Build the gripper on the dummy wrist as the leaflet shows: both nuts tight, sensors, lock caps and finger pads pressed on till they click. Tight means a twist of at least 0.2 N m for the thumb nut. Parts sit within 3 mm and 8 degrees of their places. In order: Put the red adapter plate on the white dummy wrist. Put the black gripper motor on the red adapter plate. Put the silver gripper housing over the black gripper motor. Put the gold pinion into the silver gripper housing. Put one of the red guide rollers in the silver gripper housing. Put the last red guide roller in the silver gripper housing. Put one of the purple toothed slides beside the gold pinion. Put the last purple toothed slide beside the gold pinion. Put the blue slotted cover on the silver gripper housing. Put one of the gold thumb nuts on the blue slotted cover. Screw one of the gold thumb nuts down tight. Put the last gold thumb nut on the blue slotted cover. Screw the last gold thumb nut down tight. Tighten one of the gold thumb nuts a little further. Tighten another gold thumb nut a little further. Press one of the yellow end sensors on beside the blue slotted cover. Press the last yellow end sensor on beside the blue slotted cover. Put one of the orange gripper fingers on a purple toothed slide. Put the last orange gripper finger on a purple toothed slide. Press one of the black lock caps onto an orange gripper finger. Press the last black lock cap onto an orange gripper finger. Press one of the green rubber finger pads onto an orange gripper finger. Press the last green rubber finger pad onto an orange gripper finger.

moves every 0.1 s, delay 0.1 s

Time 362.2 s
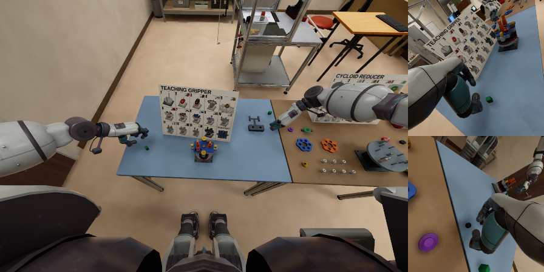C560 R614677372479594528421500439013t524534633i526582635m509554593e655559289 L415659334506600504422507438012t524465633i526419635m509446593e331553238 E500560

R502515494e499514496
R501512497e498510499
R499507499
R499503500
hold
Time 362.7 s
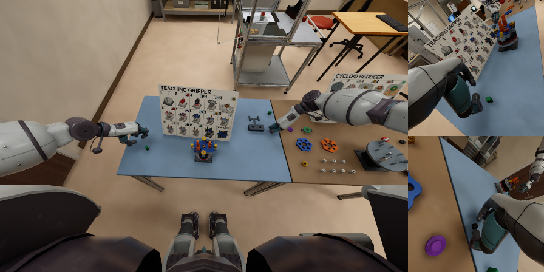C560 R614682371479594527421500439013t524534633i526582635m509554593e654563288 L415659334506600504422507438012t524465633i526419635m509446593e331553238 E500560

hold
hold
Lt500503505i498495507
Lt500516516i496480517
Lt502534520i496463518
Lt501539513i498463509
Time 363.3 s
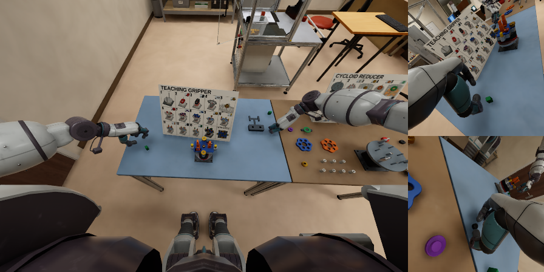C560 R614683371479594527421500439013t524534633i526582635m509554593e654563288 L415659334506600504422507438039t525481649i522397653m509446593e331553238 E500560

Lt499530504i500473500
Lt496516499
Lt497508498i500495499
hold
hold
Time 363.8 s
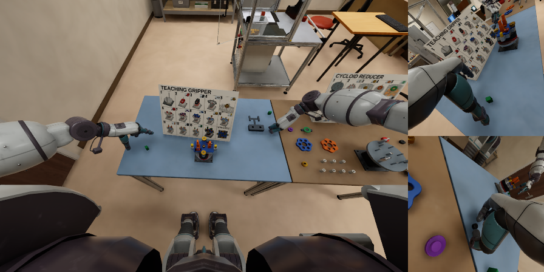C560 R614683371479594527421500439013t524534633i526582635m509554593e654563288 L415659334506600504422507438085t522513652i522370653m509446593e331553238 E500560

R500500501499499500500t500502500i500499500 Lt499495501i499502500
R499500501t500505500i500495500 Lt499491501i499504501
Lt500488501i500506501
Ri500495500 Lt500489500i500506500
Ri500495500 Lt500489500i500507499
